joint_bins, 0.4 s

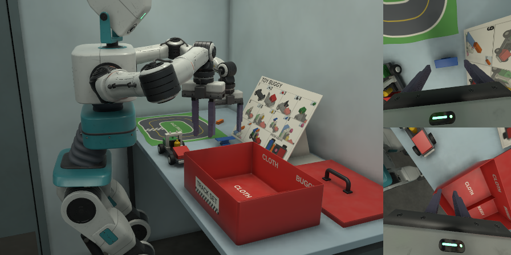R joints 116 67 -98 127 -73 96 -1, 339 -271 966, 0 0 -100, 88 -48 0, 36. L joints 98 20 -107 80 -80 77 -23, 521 92 846, 0 0 -100, 99 16 0, 108. Torso joints 304. Base. Camera 66 -1469 1375, 18 93 -30, 98 -19 -1

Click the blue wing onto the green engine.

128 128 128 128 128 128 128 72 119 128 124 128 121 119 130 216 128 128 128 128
